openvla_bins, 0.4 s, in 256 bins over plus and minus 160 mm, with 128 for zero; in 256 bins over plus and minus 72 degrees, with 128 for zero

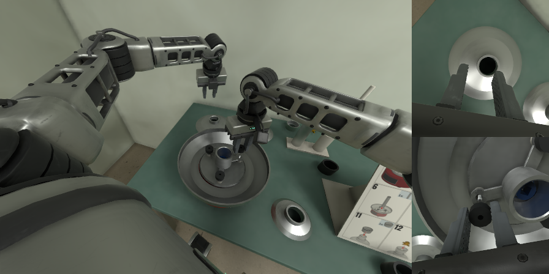R 113 36 443, 0 70 71, -97 18 -18, 26. L 15 -191 620, -5 43 90, 99 -12 12, 32. Base. Head 35 45. Camera 494, 0 -71 -71

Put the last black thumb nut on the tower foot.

129 139 129 128 116 116 2 128 128 128 128 128 128 74 128 128 128 128 128
